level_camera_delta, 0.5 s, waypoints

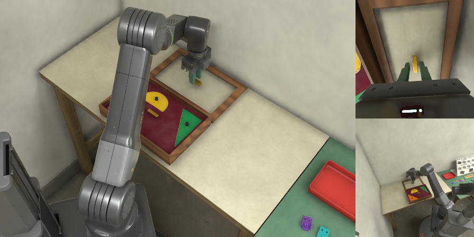R 69 1111 1039, 0 100 -1, 64 1 77, 26. Base. Camera 1148, 0 79 61, 100 0 0

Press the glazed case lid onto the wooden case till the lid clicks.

R501512500500500500500 B500500500
